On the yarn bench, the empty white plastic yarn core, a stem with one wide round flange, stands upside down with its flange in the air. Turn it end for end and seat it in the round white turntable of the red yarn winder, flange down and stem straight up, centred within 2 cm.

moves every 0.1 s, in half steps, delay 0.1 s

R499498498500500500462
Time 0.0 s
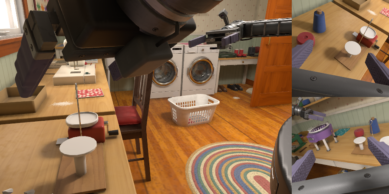C520 R548514431433514427427511568110e664500435 L477517316441555559571502570110e595449262

R496500495505502496500
R489502490509506491500 L501500497
R480504481517512485500
R473510475525516477500
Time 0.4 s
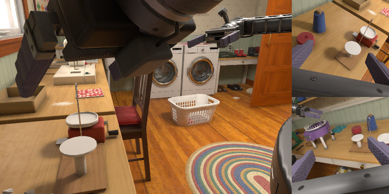C520 R547515429432521430430511571107e665497434 L477518316441555559571502570110e595449262

R466516470529518473500
R460522466532520469500
R453530462536520468500e463396449
R447534463537518467500e445398449
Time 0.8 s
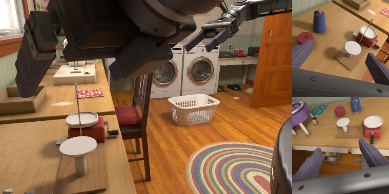C520 R538519423431551448443507582072e663477425 L477518316441555559571502570110e595449262

R442540461537516467500e419396445
R433550456540514468500e395398437
R430558454537510471500
R429562452533506476500
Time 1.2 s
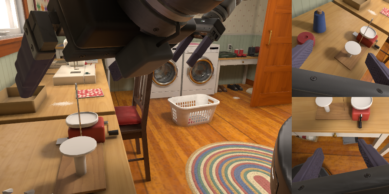C520 R524530413444578474453495588072e645454413 L477518316440555559571502570110e595449262

R429562452523500483500
R426566451514494491500e356470406
R429570452502488499500
R433570456488484508500
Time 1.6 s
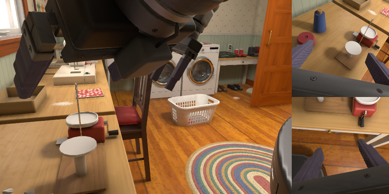C520 R508545402454588486450488586072e612441392 L477518315440555559571502570110e595449262

R437564459478482515500
R441558459474482519500
R443554458470482525500
R447548459465486530500
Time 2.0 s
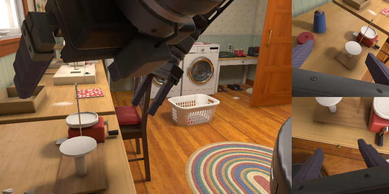C520 R494561392450580466440496580072e590448396 L477518315441555559571502570110e595449262

R451542461462492536500e443572576
R453536462461496540500
R456532463465504543500
R458526467467512547500
